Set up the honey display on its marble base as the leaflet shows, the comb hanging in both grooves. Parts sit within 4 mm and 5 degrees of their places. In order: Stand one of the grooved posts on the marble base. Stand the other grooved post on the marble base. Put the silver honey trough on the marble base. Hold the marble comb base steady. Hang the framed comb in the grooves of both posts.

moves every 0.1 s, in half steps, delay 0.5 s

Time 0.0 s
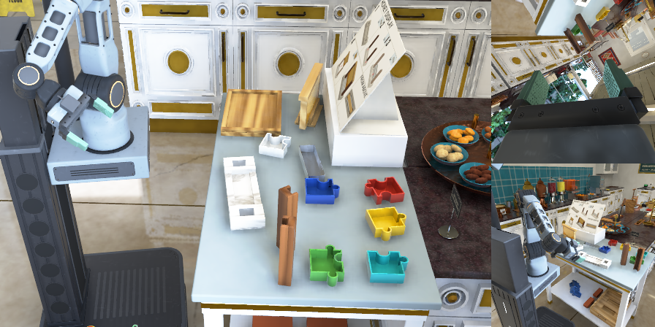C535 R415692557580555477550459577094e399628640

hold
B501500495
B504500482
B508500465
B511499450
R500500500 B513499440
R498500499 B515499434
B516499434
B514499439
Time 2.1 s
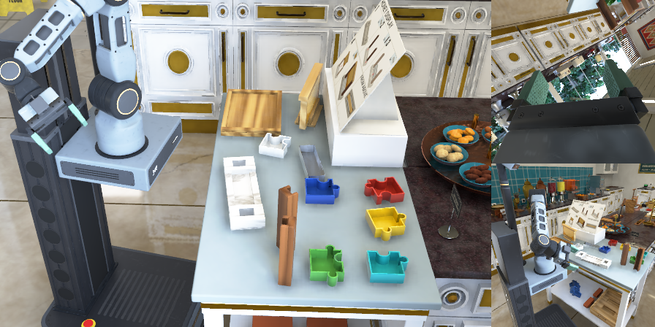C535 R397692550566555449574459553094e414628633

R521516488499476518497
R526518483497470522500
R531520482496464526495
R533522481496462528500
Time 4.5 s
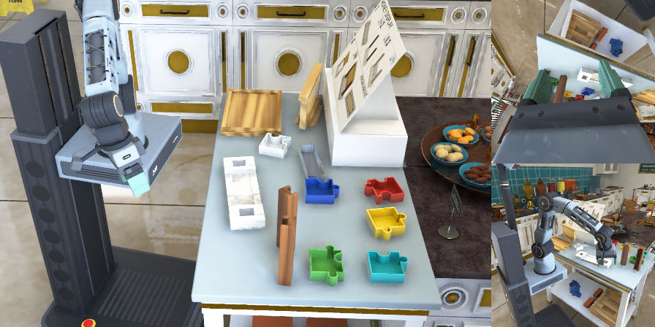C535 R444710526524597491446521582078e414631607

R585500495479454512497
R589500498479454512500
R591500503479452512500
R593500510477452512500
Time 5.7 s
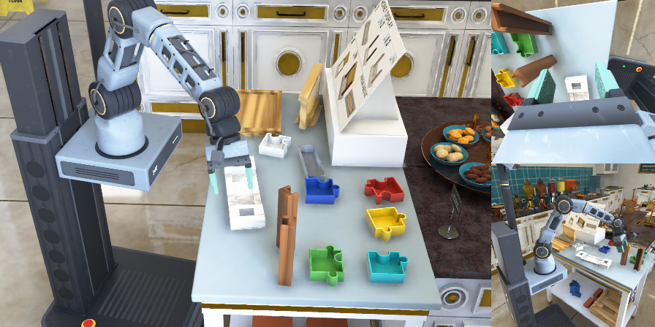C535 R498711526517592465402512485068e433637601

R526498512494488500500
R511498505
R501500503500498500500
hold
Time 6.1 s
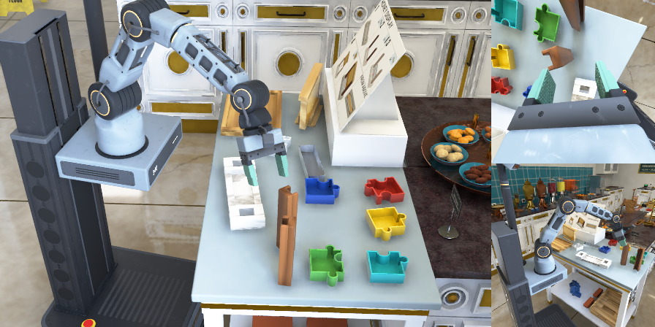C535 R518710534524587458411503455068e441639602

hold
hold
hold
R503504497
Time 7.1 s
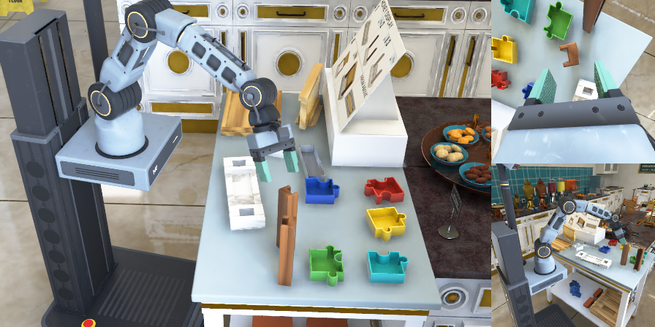C535 R523710536527586456415500448065e444640603

R512532483498500499496
R509532484
R509530484
R506522487
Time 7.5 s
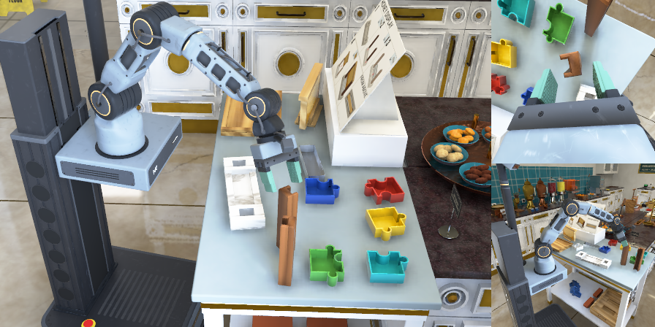C535 R526716533527586457415501448057e447644600

R504514493
hold
hold
R500500500500500500460
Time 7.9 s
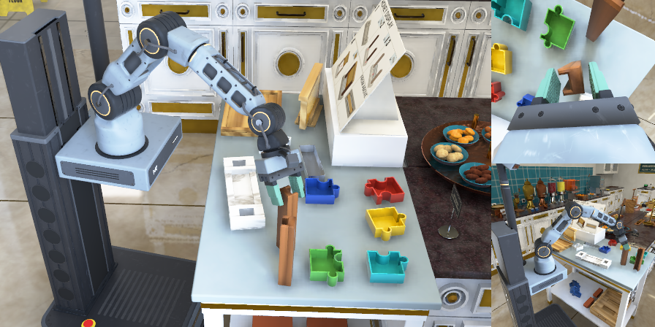C535 R528723529527586456415500447049e451648596

R500500500500500500460
R500500500500500500460
hold
hold
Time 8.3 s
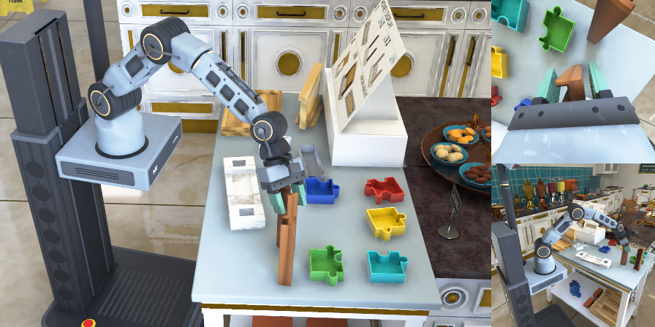C535 R530727527527586456415500447049e453650595

R500500500500500500460
R500500500500500500467
hold
hold
hold
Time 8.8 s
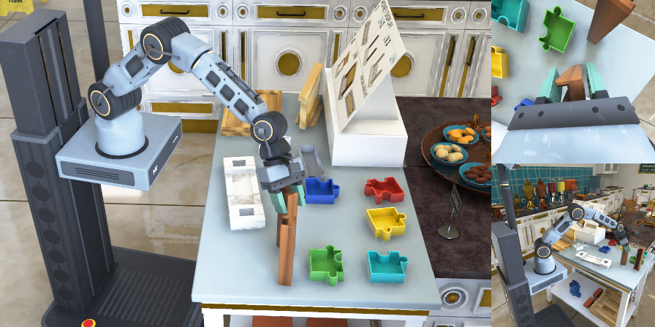C535 R530727527527586456415500447038e453650595

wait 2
R500492500
R500482500
R500466500
R500452500
R497440501500498500500
R495432503500496500500
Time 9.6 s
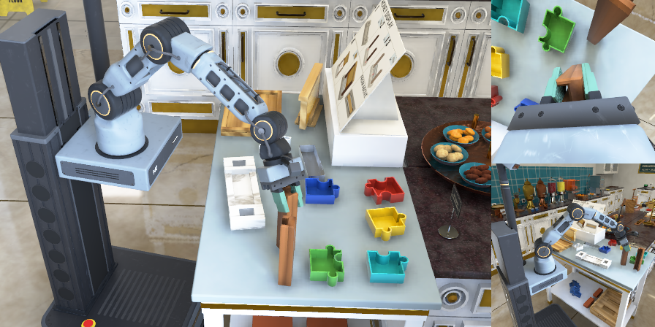C535 R530727527527586456415500447030e453650595

R489432507500490500500
R485434514500482500500
R481446521500474500500
R479456527500466500500
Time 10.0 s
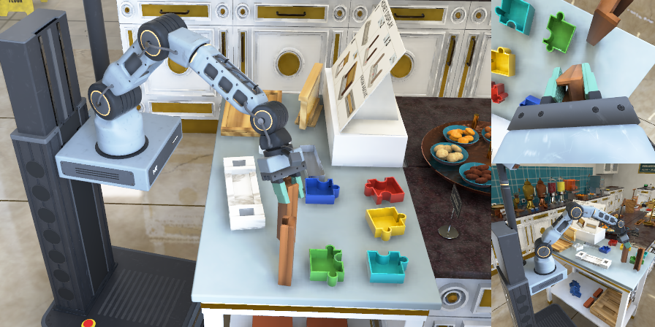C535 R530718527528586456415500447030e451648596

R477470533500458500500
R471480539502452501500
R468492542502450501500
R469504545500450500500
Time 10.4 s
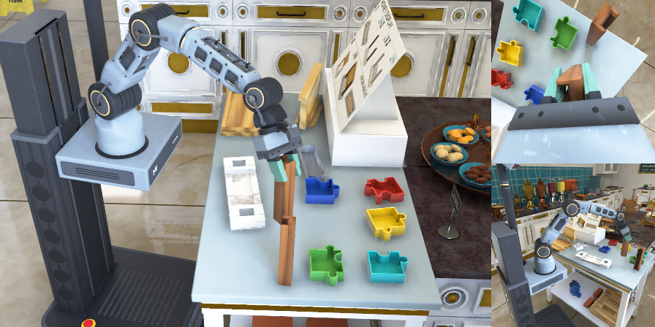C535 R527704529532586459421500439030e446643599

R473518546500448500500
R473526548500448500500
R468534549500450500500
R464536548500454500500
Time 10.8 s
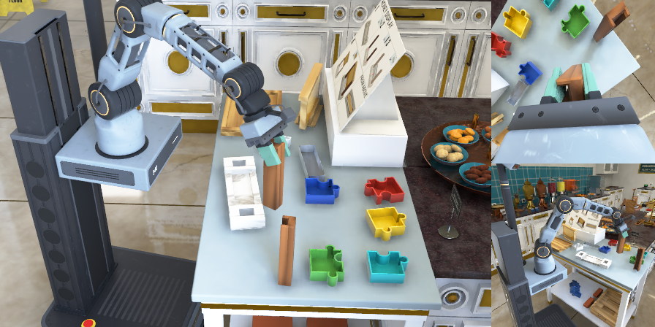C535 R521698537543586472445500416030e437637604

R467538540500462500500
R472536531500470500500
R481526521500480500500
R488516511500490500500
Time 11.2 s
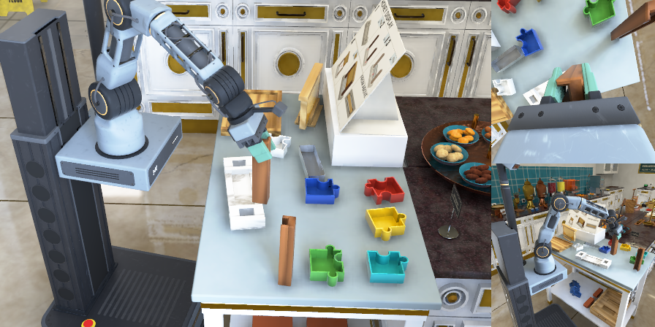C535 R514702547551585490481500402030e431634607

R494508505
hold
hold
R500504500
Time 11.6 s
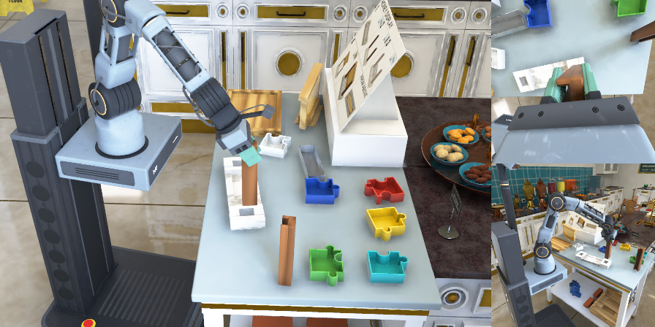C535 R508710555552585503507500400030e428632608

R500510500499500502500
R500518500
R499524502
R499524502
R500522500
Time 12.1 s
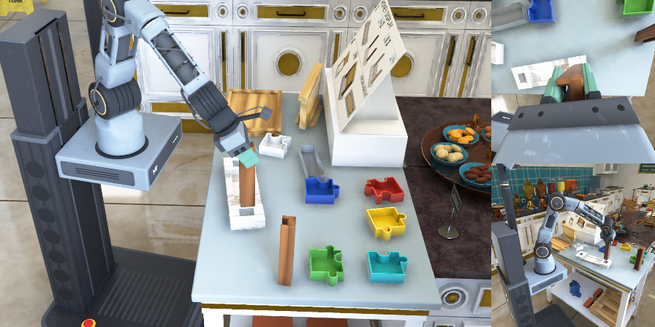C535 R507712556552585505510499400030e427632608

R500518500
R498518499
R498520499
R500522500
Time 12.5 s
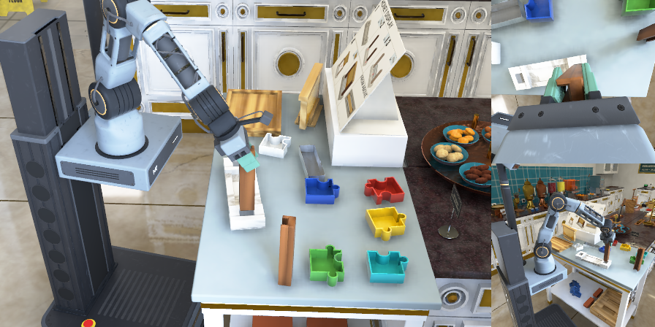C535 R507716557551586504510499400030e428633607

R500522500
R499520502499498502500
R500514500
R500508500
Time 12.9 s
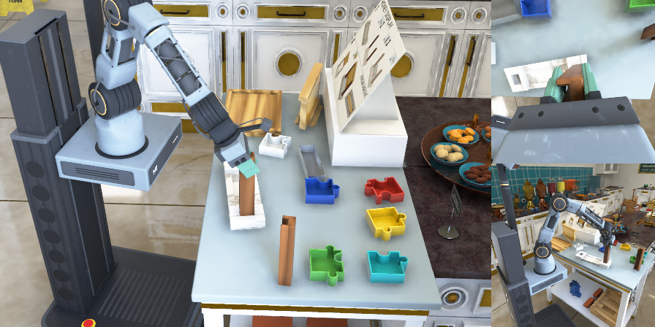C535 R506720557551586504510499400030e430634606

R500508500
hold
hold
R500508500500500500522
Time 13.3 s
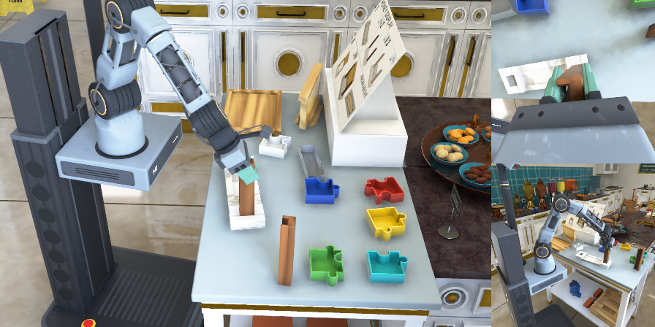C535 R506725557551586504510499401030e432635604

hold
hold
hold
hold
hold
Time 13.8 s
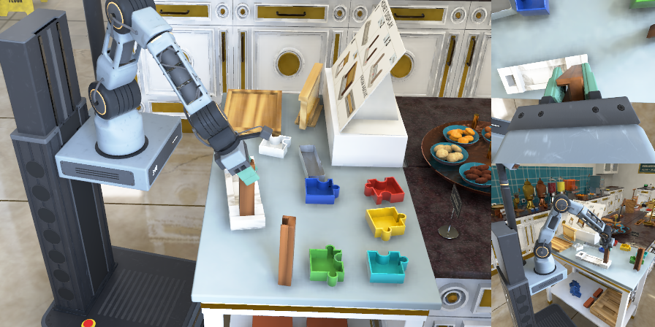C535 R506725557551586505510499401030e432635604

hold
hold
hold
hold
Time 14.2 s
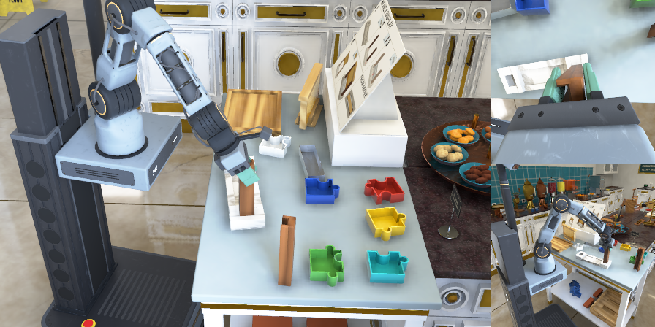C535 R506726557551586505510499401038e432635604

R496492499
R490484499500500500503
R482470499
R476456495500500500505
R478446485500502500500
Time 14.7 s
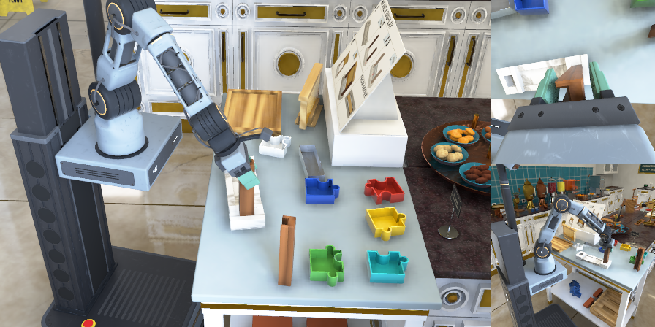C535 R506726557551586505510499401052e432635604

R485444472500504500506
R500448452501508498500
R515456431501512496504
R526468416501514496500
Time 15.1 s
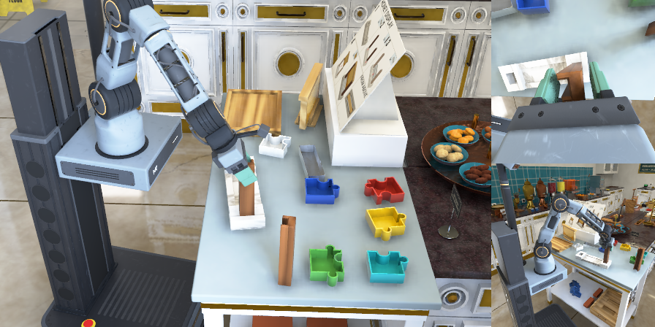C535 R504723556551586505510499401052e430634605

R533478406501514498504
R536488402499514496500
R536496404499516496503
R533504406499516496500
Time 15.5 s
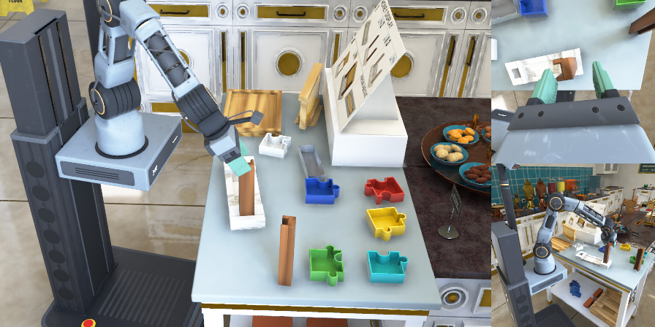C535 R501711550552585503507499400060e426632607

R532512409499514496500
R527518420499512496500
R523520434497510497503
R518516455
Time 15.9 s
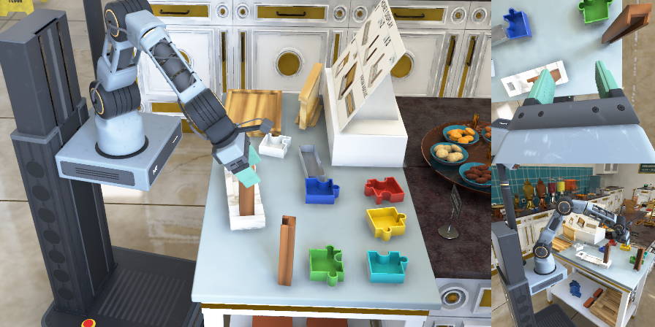C535 R508705530554584498496500400068e432638596

R512512474499502497500
R506506487
R503502497500502500500
hold
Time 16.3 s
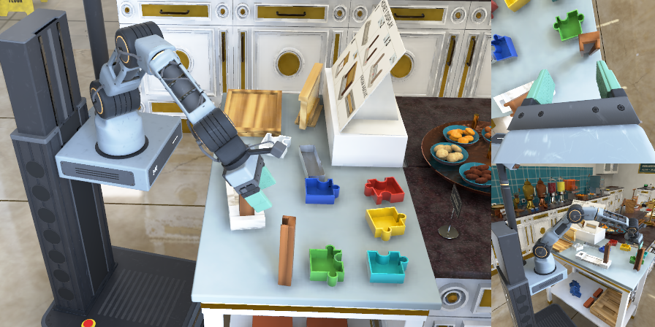C535 R515707511556583493486501401071e440650583

hold
R504504499
R509512499500500500495
R517522499
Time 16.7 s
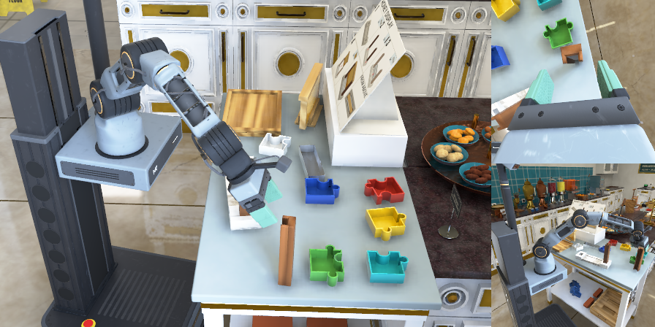C535 R518710504556582491484500401074e442656577

R522528496499502497491
R525532495
R525534495500500500493
R525534495500500500500
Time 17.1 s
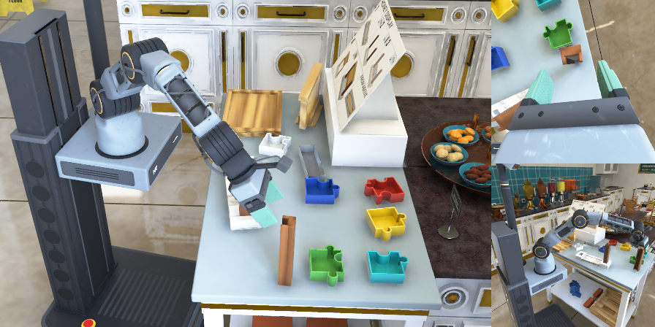C535 R518710504556582490483500401074e443656577

R524534497500500500496
R522530496
R520526496
R514520496
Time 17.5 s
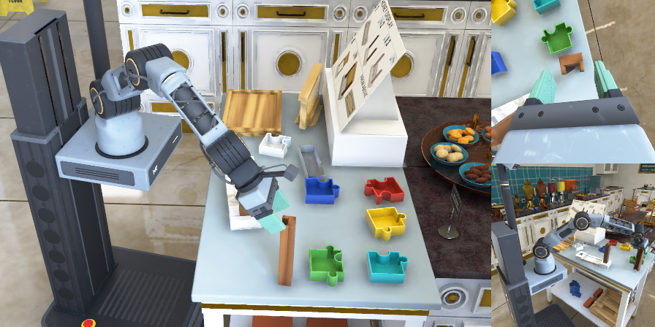C535 R523716503557582489482500402065e445660576

R509514499
hold
hold
R500500500500500500460
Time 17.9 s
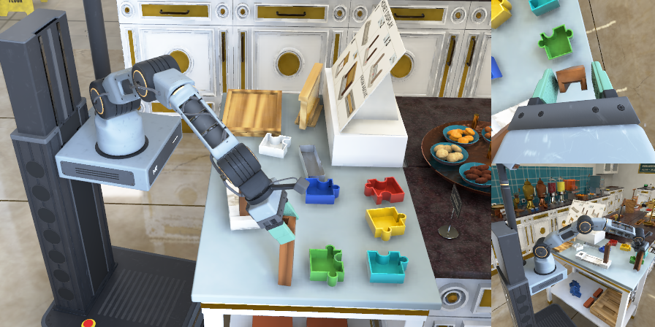C535 R529724502557582490482500402057e450667573

R500500500500500500460
R500500500500500500460
hold
R500500500500500500460
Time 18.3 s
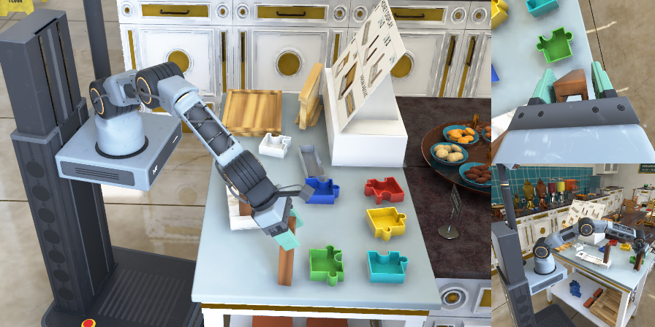C535 R530726502557582490482500402057e451669572

R500500500500500500460
hold
hold
hold
hold
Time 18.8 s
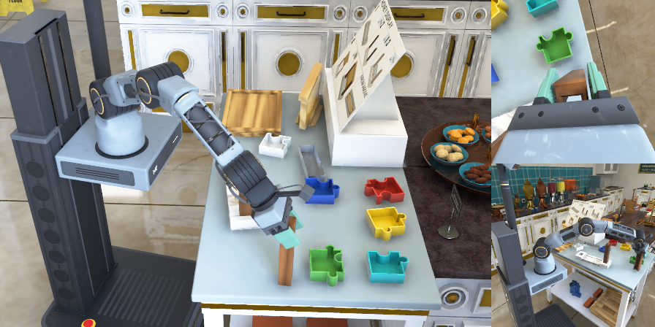C535 R530726502557582490482500402041e451669572

R500492500
R500482500
R498462499
R497448501
R498436506498498499500
R500436515498496499500
R498446535500488500500
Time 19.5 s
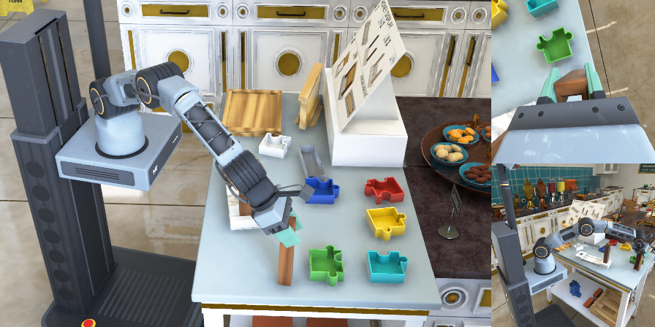C535 R530726502557582490482500402038e451669572

R496462555500478500500
R494480580500468500500
R492494600502462501500
R488502614502454501500
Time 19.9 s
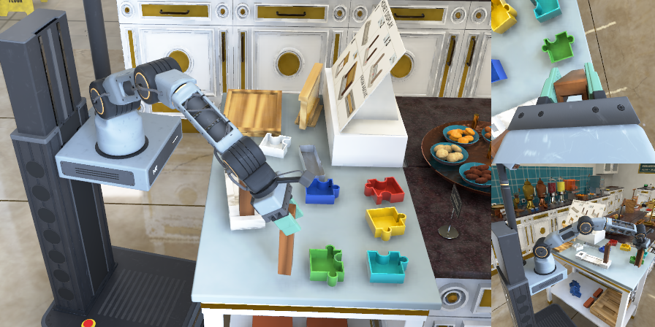C535 R530715502557582489483499401038e450666574

R486506621500450500500
R485508623500448500500
R483506622502446501500
R480504619502444501500
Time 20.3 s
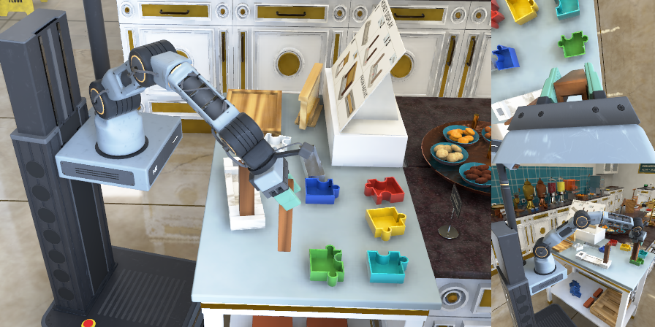C535 R529707514558582498498499400038e447656580

R477502616499444502500
R472500617499442502500
R468500616502442501500
R465500613502444501500
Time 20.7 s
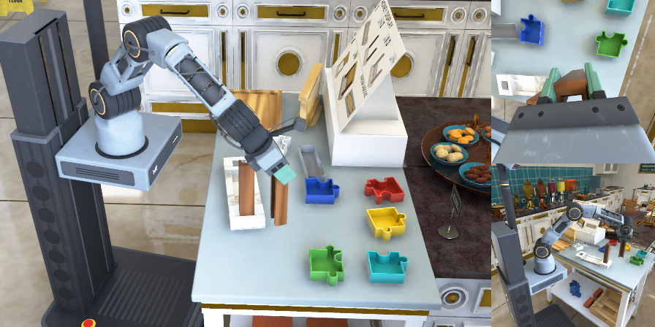C535 R526708540555582518533498406038e443646590

R459500613500442500500
R453498611499442502500
R450500608501442503500
R448502601502446501500
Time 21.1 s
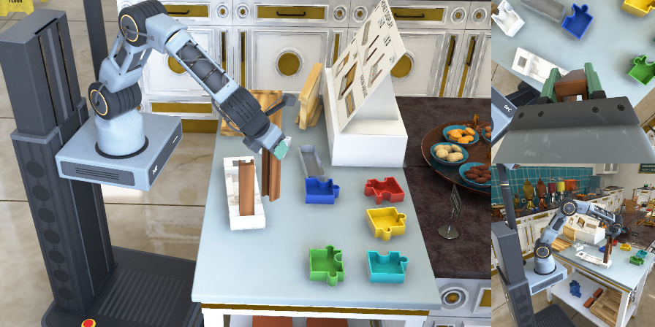C535 R521709566542582539569498428038e440640600

R448502593500450500500
R456508576499458502500
R466514556499468502500
R477514535502478501500
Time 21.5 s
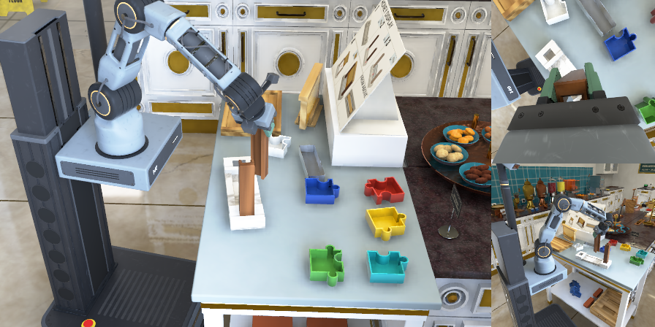C535 R512709590522582552593499463038e436635608

R486508519502488501500
R496504507
hold
hold
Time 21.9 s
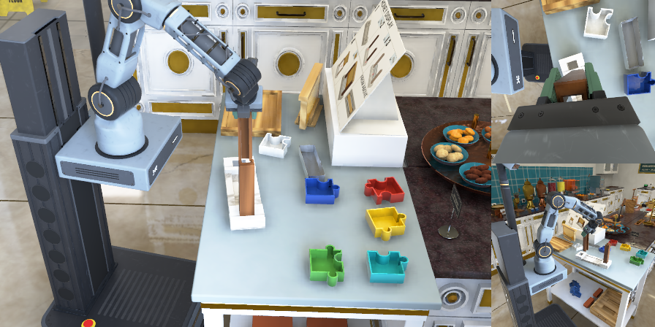C535 R500710612500582557600499502038e431632617

hold
R499506502
R499514504498500499500
R498520506
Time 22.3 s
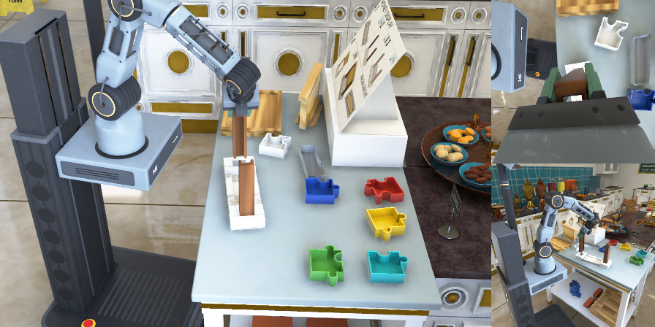C535 R497712616495582557600499510038e431632617

R498522508498502499500
R498522506
R499520502
R500522500
R500524500
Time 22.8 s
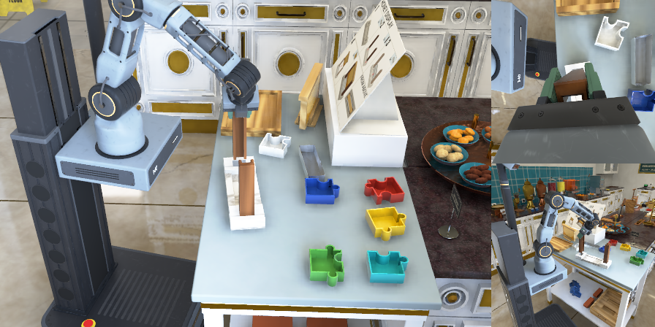C535 R497713616495582557600499510038e432632617

R499526502
R500524500503500499500
R500518500
R499510502
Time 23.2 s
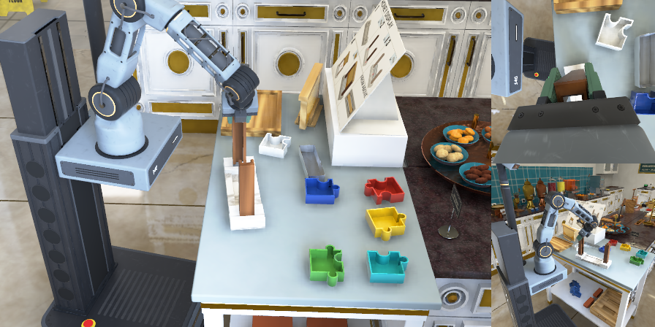C535 R497718617496583556600499509038e433632617

R501504503
hold
hold
R499502502502500501522
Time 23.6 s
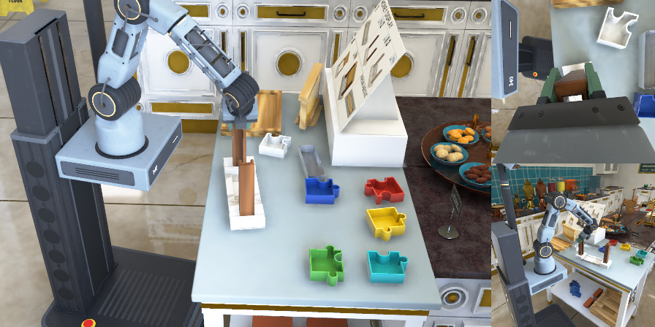C535 R497724617496583555600499509038e435633616

hold
hold
hold
hold
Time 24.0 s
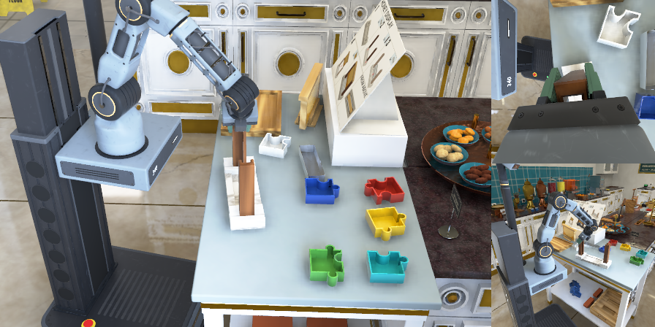C535 R497725617496583555600499509038e436633616

hold
hold
hold
hold
hold
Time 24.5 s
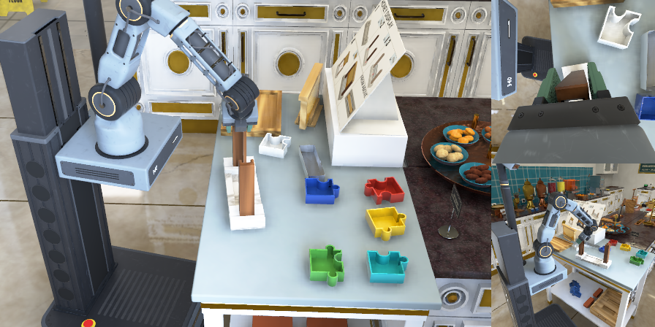C535 R497725617495583556600499509050e436634616

hold
R502494494
R502484488501500498503
R502470480
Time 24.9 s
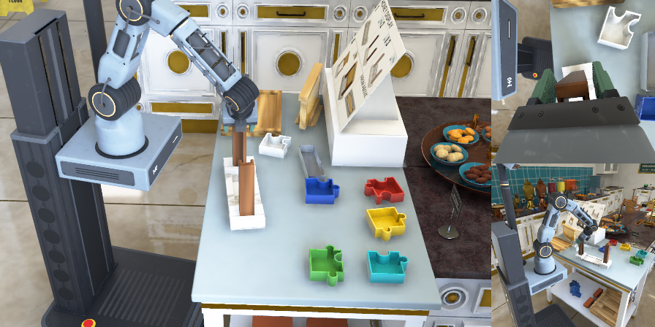C535 R497725617495583556600499509060e436634616

R504456472500500500504
R516452467
R532454470497500501500
R555468479494500500500
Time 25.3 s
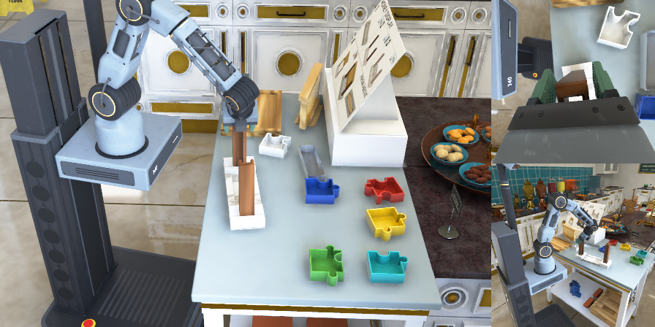C535 R497724616496583556600499509060e436634615

R574484491490500499500
R587504502488500498500
R591520511482500499503
R590538520475500499500
